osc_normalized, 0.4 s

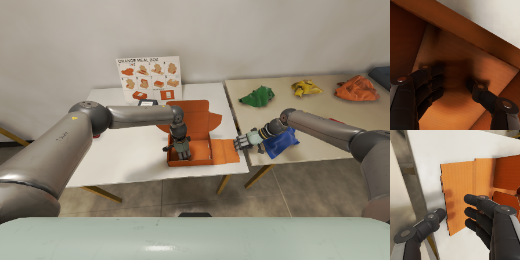R 530 -255 37, -4 60 -80, -5 80 60, 30, tips 0 -24 145, 23 23 146, 0 23 146, -23 23 146. L 504 72 20, 0 0 -100, 91 42 -1, 35, tips 0 26 144, 23 -26 146, 0 -26 146, -23 -26 146. Base. Head 0 54. Camera 123 -1 776, 58 0 -81, 0 -100 0

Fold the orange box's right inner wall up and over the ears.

[0.000, 0.002, -0.022, 0.000, 0.000, 0.000, 0.52, 0.000, 0.000, 0.000, 0.000, 0.000, 0.000, 0.000, 0.000, 0.000, 0.000, 0.000, 0.000, 0.000, 0.000, 0.000, 0.000, 0.000, 0.000, 0.69, 0.000, 0.000, 0.000, 0.000, 0.000, 0.000, 0.000, 0.000, 0.000, 0.000, 0.000, 0.000, 0.000, 0.000, 0.000, 0.000, 0.000]
